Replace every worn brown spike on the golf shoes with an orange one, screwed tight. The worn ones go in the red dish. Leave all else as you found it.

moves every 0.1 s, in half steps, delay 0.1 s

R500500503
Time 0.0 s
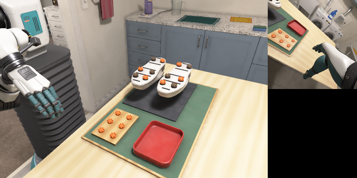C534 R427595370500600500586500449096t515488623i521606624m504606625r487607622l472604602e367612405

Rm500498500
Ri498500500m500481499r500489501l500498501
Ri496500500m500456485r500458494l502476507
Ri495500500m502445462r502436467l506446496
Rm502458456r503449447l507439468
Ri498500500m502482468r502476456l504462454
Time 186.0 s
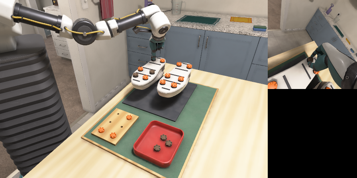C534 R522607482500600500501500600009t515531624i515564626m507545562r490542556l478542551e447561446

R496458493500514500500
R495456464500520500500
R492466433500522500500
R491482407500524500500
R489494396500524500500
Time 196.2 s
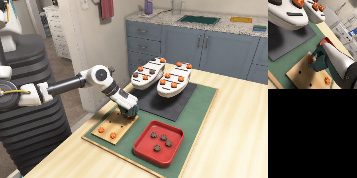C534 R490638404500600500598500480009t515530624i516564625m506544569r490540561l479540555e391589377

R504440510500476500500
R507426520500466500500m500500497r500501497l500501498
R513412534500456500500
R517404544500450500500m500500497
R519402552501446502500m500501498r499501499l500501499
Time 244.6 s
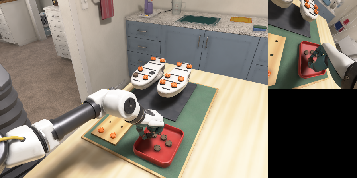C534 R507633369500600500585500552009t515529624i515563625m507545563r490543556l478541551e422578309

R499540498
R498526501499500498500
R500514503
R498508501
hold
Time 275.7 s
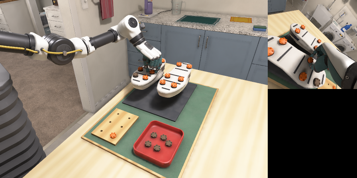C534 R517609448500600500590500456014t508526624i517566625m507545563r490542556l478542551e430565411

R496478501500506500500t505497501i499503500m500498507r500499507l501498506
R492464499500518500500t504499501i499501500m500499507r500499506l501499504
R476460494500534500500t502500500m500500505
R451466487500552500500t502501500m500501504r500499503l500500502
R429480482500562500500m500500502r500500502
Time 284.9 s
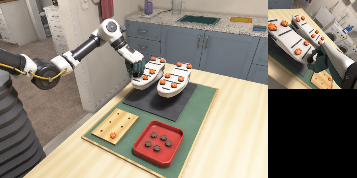C534 R498609442500600501584501446017t515525624i516569626m506544574r490540566l479539559e416580409

R497500500500592500500
R499500498500578500500
R499500498500550500500
hold
hold
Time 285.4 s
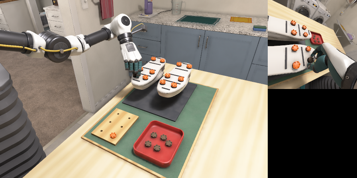C534 R498609442500600500535500406017t515525624i516569626m506544574r490540566l479539559e426563416

hold
R497500500
hold
Rt500504500i500494499
hold
Ri500494500
Rt500503500i500498500
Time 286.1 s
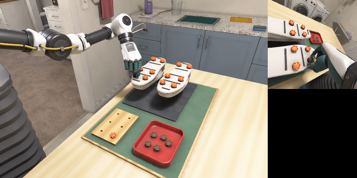C534 R498609442500600500535500406012t515528624i516565625m506544574r490540566l479539559e426563416

R497500500500486500500i500497499
R497500500500458500500t500507498i501493497m500500497r500500497l500500498
R496502501500432500500t500509497i501491497l501500497
R496500501500410500500m500500497r500500497
R497500500500398500500t500509498i501490498m500500497r500500497l501501497
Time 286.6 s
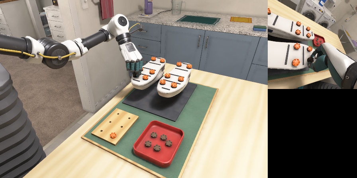C534 R498609442500600501563501423009t516529624i515564625m506544572r490540564l479539557e418576411

R497500500499390498500t500510498i502489497m500500497r500500497
R497500500499386498500t500511497i502487496m500500497r500500497l500500498
R497500500500382500500t500512497i502487496m500500497r500500497l500500498
R499500498502382499500m500500497l500500498
R499500498502384499500m500500497r500501497l500501498
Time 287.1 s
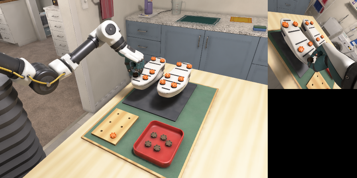C534 R498609442499600500600501509009t516530624i516563625m506544567r491540559l479540554e413592396

R497500500500382500500m500500497l500501498
R497500500500382500500
R497500500501382502500m500501498r499501499l500501499
R499500498501380502500
R500500500501380502500
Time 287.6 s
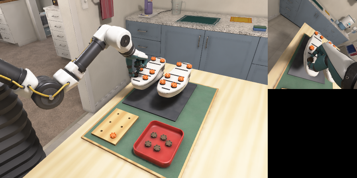C534 R497609442501600499544500590009t516530624i515563625m506545563r490541557l478541551e428589381

R500500500501384502500i502487496r500502499
R499500498500390503500
R499500498500402503500
R500500500500416503500
R497498500500440500500
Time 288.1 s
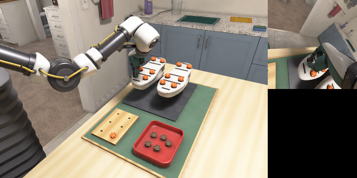C534 R498609442500600500454500589009t517530624i515563625m506545563r490543556l478542551e443569389

R497498500500468500500t497512496
hold
Rt497511497i502488497
Rt498512497i502487496
Rt499509498i502490497
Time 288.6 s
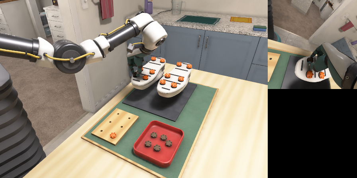C534 R498609442500600501437500578010t516530624i516564625m506545563r490543556l478542551e444564392

Rt500503499i500496499
R497500500498506501500t500499500i500501500
R497500500500530500500t500497500i500503500
R497502500500556500500i500503500
R496502498500580500500
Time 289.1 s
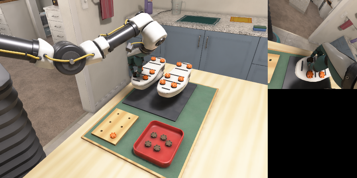C534 R498608442500600500448500585013t516527624i516566625m506545563r490543556l478542551e442571387

R497500500500594500500m500500501
R496502501500606500500t500499500i500501500m500499505r500499502l500500503
R496500501500612500500t499499500m500498507r500498506l500499503
R496500501500618500500m500499507r500498504l501498506
R497500503500618500500t499499500i499501500m500500505r500497504l500499503
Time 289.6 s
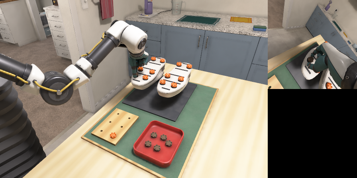C534 R498609442500600500532500595015t516526624i516568625m506543569r490541560l478541554e427590381

R497502503500616500500m500500504r500498503l500500503
R498502501499618498500r500499503l500500502
R498502501497620500500m500500502r500500502
R497502503497618500500r500500502
R497500503497618500500l500500501
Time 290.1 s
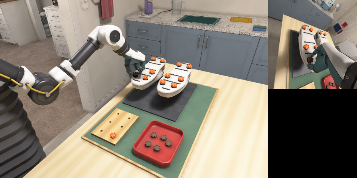C534 R498609441499600501598500522016t515525624i515569625m507543573r490539564l478540558e412591397

R497500503497616500500r500501501
R498500504497614500500r500501501
R497500503497612500500r500501501l501499501
R498500501497604500500
R497500500500592500500
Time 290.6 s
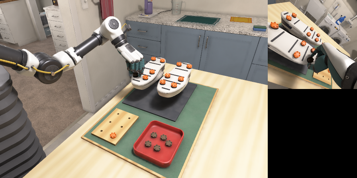C534 R497609442500600500572500430016t515525624i515569625m507543574r490540566l479539559e419575411

R499500498500576500500
R499498498500548500500
hold
hold
hold
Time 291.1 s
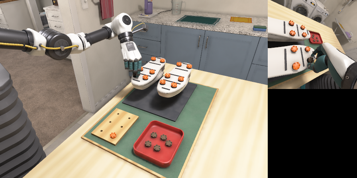C534 R498608442500600500535500406016t515525624i515569625m507543574r490540566l479539560e426562416

hold
Rt500504500i500495500
hold
R496502501500498500500i500495500
Rt500503500i501495500
Rt500501500i500497499
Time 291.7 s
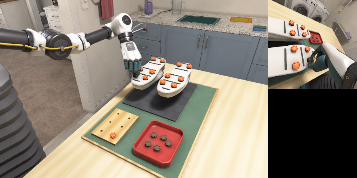C534 R497609442500600500536500407011t515529624i515565626m507543574r490540566l479539560e426563416

R497500500500494500500t500506499i501492498m500500499r500500499l500500498
R497502500500468500500t501512497i502487496m500500497r500500497
R498502501500440500500t501513496i502486496l501500497
R497500500500416500500t501514496i502485495m500500497r500500497
R497500500502402499500m500500497r500500497l501501497
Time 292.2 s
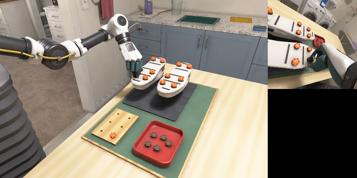C534 R497609442499600500566501425008t515530624i515564625m507543571r490540563l479539557e419575411

R497500500502392499500m500500497r500500497
R497500500500386500500m500500497r500500497l500500498
R497500500499382498500m500500497r500500497l500500498
R497500500500382497500
R497500500502384499500m500500497r500501498l500501498
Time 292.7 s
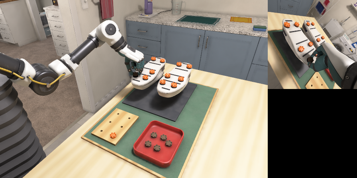C534 R498608442500600500599500513008t515530624i515564625m507544566r491540559l479540553e412591397

R497500500500382500500
R497500500500382500500
R497500500500382500500m500501498r499501499l500501499
R497500500501380502500
R497500500500380503500
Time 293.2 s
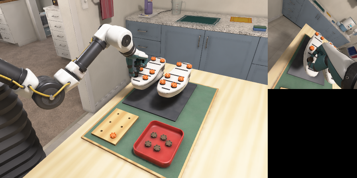C534 R497608442501600500541500591009t515530624i515563625m507544563r490541557l478541552e427590381

R497500500500382503500r500501499
R497500500500386503500
R497500500501398502500
R497500500501416502500
R497500500500434500500
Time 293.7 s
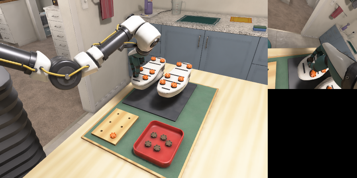C534 R497608442500600500452500588009t515530624i515563625m507545563r490542556l478542551e442571388

R497500500500460500500
hold
hold
hold
hold
hold
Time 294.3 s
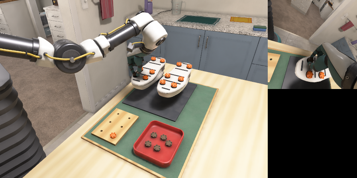C534 R497608442500600500438500578009t515530624i515563625m507545563r490542556l478542551e444564392

R498498501
hold
hold
hold
R497496500
R497492500
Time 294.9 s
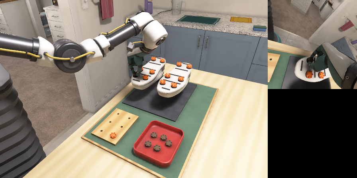C534 R498608442500600500438500578009t515530624i515563625m507545563r490542556l478542551e445564392

R497482500500510500500
R499472498500522500500
R501464489500536500500
R506462476500548500500
R514470458500560500500
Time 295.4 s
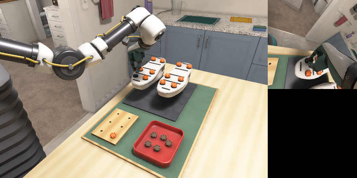C534 R498600440500600500457500590009t515530624i515563625m507545563r490542556l478542551e443571385

R519482446500568500500t503514496i502486496r500501499
R524494436500572500500
R524498436500572500500
R524502436500570500500
R524504436500570500500
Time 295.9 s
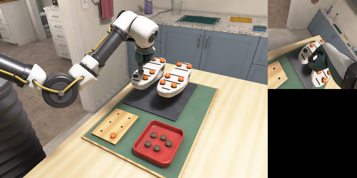C534 R505598425500600500516500599009t516530624i515563625m507545563r490543556l478542551e440582365

R524508436500572500500
R524514439500572500500
R524522439500572500500
R524528442500570500500
R521534445500570500500
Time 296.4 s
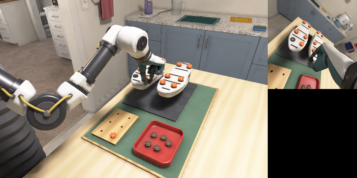C534 R512602409500600501571500571009t516530624i515563625m507545563r490543556l478542551e435587351

R521540448499572498500
R519544449499572498500
R519546452498570501500
R520546450498572501500t500514496
R519544452500572500500
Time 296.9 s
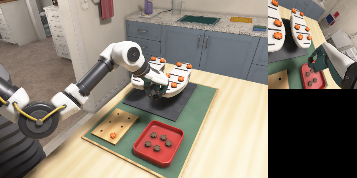C534 R517612395500600501599500516009t516530624i515563625m507545563r490543556l478542551e429592351

R519546452499570498500
R517548453497570500500
R515546460498564501500
R512542471500558500500
R505538482500546500500
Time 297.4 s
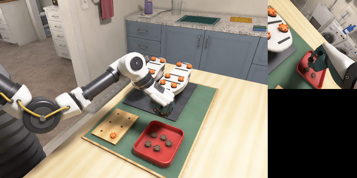C534 R522623384500600501591500460009t515530624i515563625m507545563r490543556l478542551e429593358

R502532493499534498500
R499522498
R498512501500506500500
R497506500
hold
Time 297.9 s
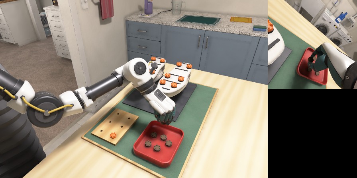C534 R522628383500600501584500446009t515530624i515563625m507545563r490543556l478542551e429592362

hold
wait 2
R498512501
R498524501
R496540501
R498546501
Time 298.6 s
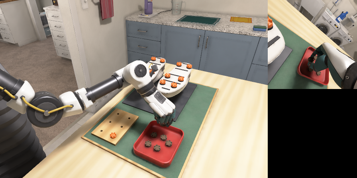C534 R522632383500600501584500446009t515530624i515563625m507545563r490543556l478542551e428593363

R497546500
R498538501499500498500
R498526501
R498514501
R498504501500500500500
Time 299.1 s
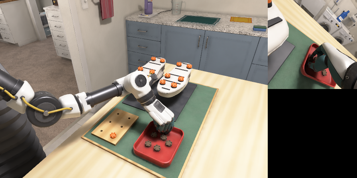C534 R522641383500600500584500446009t515530624i515563625m507545563r490543556l478542551e427594364

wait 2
Rt501507498i501493498
Rt501500500i500499500
Rt500498500i500502500
Rt500496500i500504500
R497496500t500496500i500505500
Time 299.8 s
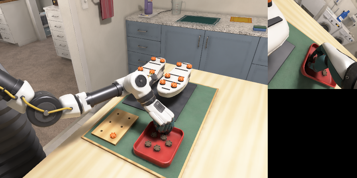C534 R522641383500600500584500446012t515528624i515565626m507545563r490543556l478542551e427594364

R497488500500498500500
R500472500500490500500m500499503r500499502l500499502
R497458500500482500500t500499500m500499506r500497503l500499504
R482446497500476500500r500498506l500499503
R458444497500472500500t500499500m499500506r500499504l501499505
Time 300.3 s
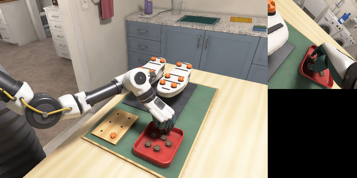C534 R522634383500600500588500453017t515525624i515570626m507543567r490541558l478540554e426594359

R427458495500468500500m499500506
R403478495500468500500r500500502l501499504
R390496493500470500500r500500502l500500502
R387500492500470500500r500500502
R388502494501470502500r500500502l500500501
